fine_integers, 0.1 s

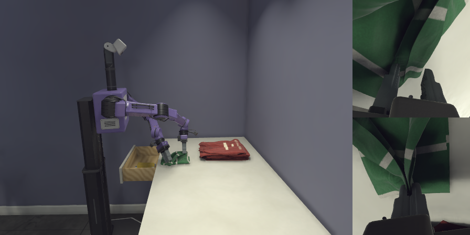R 516 23 862, -3 -23 -97, 14 96 -23, 4. L 392 -41 836, 33 -49 -81, 45 -67 59, 33. Base. Camera 282 -1547 1456, 11 97 -21, 99 -12 -3
51608,2314,86221,-2278,-30961,3612,449,39238,-4053,83562,24176,7314,2373,3262,0,0,0

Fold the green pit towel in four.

51612,2307,86220,-2280,-30956,3624,281,39383,-4368,83223,25979,7842,1773,3265,2,0,0
